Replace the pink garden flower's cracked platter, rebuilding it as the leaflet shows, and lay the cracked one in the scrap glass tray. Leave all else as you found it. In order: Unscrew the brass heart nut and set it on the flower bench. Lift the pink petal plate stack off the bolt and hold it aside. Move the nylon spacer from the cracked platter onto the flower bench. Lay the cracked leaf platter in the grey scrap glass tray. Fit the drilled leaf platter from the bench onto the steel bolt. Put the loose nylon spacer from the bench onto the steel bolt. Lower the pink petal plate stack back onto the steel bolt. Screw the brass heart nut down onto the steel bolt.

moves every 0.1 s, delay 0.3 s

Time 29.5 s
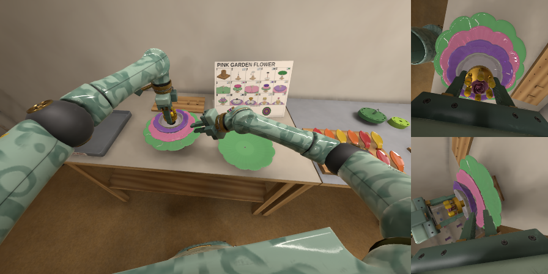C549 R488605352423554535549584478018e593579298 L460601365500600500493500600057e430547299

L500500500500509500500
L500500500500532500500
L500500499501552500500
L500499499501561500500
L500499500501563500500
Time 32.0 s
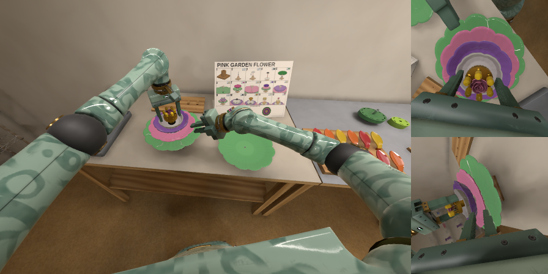C549 R488605352423554534549584478018e593579298 L460601364500600499406500466070e433554298

L500500500501530500500
L500499500500510500500
hold
L500499499500500500500
hold
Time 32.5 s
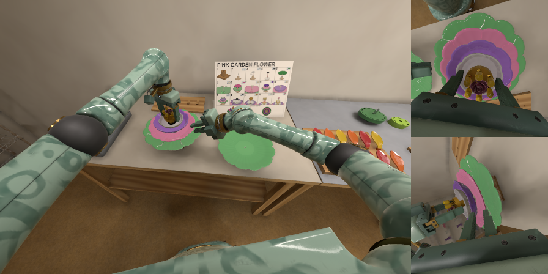C549 R488604352423554535549584478018e593579298 L460601365500600500416500555070e434555298

hold
L500499500500500500478
hold
hold
hold
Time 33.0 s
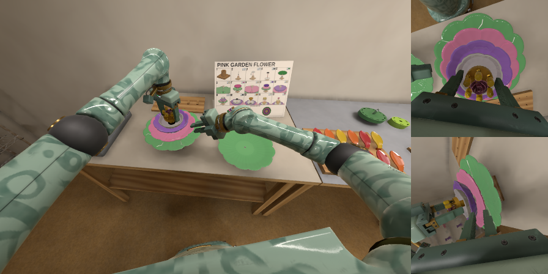C549 R488604352423554535549584478018e593579298 L460601364500600500417500556070e434554298

L500500499500490500500
L500500499500468500500
L500500499499448500500
L500500500499439499500
L500500500499437499500
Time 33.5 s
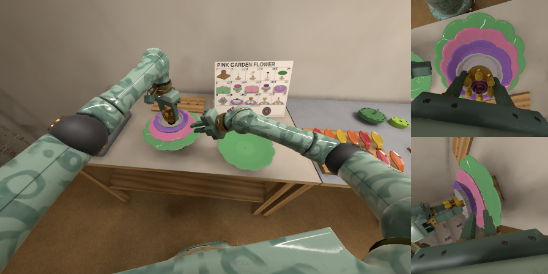C549 R488604352423554535549584478018e593579298 L460601365500600500412500547057e434554298

L500500499500438500500
L500500499499438500500
L500500500499438499500e497495501
L500500500499437500500
L500500500500437500500
